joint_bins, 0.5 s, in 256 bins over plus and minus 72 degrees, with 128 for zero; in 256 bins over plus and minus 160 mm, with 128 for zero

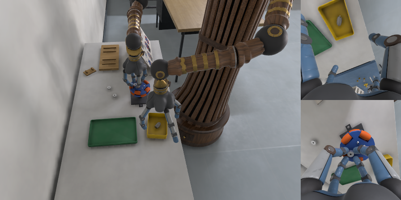R joints 41 44 -87 89 43 -91 -21, 659 -139 131, 0 0 -100, 40 92 0, 27, tips 0 -23 179, 23 0 179, 0 23 179, -23 0 179. L joints 28 67 -97 70 61 -80 25, 791 177 183, 7 15 -99, -92 39 -1, 148, tips 0 84 179, 146 0 158, 0 -84 179, -146 0 157. Torso joints 581. Base. Camera 1259 535 991, -49 -45 -75, -69 72 2

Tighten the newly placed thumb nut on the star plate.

128 144 110 128 144 142 37 34 128 128 128 128 128 128 128 128 128 128 128 128 128 128 128 128 128 128 128 193 128 128 128 128 128 128 128 128 128 128 128 128 129 128 128 128
